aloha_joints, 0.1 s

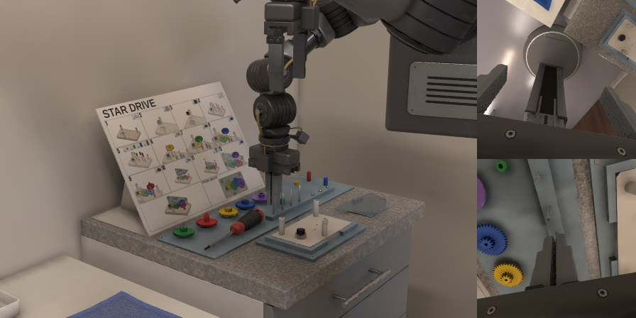R joints 78 41 -116 99 -58 -14 73, 457 -313 46, 0 0 -100, -96 29 0, 3. L joints 119 5 -86 133 -74 25 -137, 315 38 394, 0 0 -100, 0 -100 0, 110. Torso joints 924. Camera -27 1119 593, 35 -89 -29, -93 -37 0
[2.071, 0.085, -1.503, 2.325, -1.287, 0.430, -2.391, 1.00, 1.356, 0.719, -2.018, 1.735, -1.006, -0.249, 1.278, 0.02, 0.924]

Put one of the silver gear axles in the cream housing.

[2.074, 0.086, -1.500, 2.327, -1.287, 0.433, -2.389, 1.00, 1.412, 0.727, -2.040, 1.798, -1.027, -0.238, 1.329, 0.00, 0.923]
